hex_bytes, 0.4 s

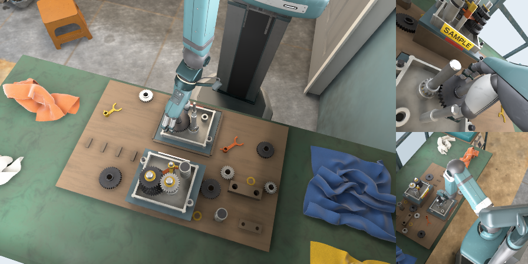R -43 779 386, 0 100 0, -60 0 -80, 69, tips 15 5 124, 24 89 125, 6 90 125. Base. Camera 858, 3 92 40, 100 -3 0

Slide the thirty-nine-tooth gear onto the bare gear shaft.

8098008698008008006847F775480D80C84F7FF7FF85180D800800800
